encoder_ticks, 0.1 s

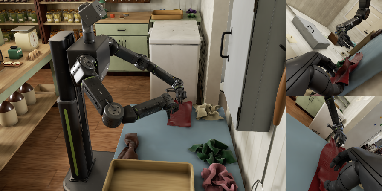R joints 50 44 -61 93 93 -53 -45, 518 -107 822, 4 17 -98, 24 96 17, 30, tips 12 18 104, 20 60 105, 5 61 105, -8 34 55, -18 33 50. L joints 53 29 -79 39 -8 70 59, 573 116 772, 13 -74 -66, -12 64 -76, 23, tips 13 -21 104, 20 -57 105, 6 -56 105, -8 -34 55, -18 -33 50. Torso joints 676. Base. Camera 561 -1469 1675, -13 87 -47, 99 13 -3
2614,2549,1357,3105,3111,1445,1531,30,12,18,104,20,60,105,5,61,105,-8,34,55,-18,33,50,2646,2373,1149,2489,1959,2839,2722,23,13,-21,104,20,-57,105,6,-56,105,-8,-34,55,-18,-33,50,676,0,0,2048

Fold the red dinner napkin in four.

2614,2549,1357,3105,3111,1445,1531,30,13,19,104,20,60,105,5,60,105,-8,34,55,-18,33,50,2646,2378,1150,2492,1959,2841,2723,17,13,-24,104,20,-53,105,6,-53,105,-8,-34,55,-17,-33,49,676,0,0,2048
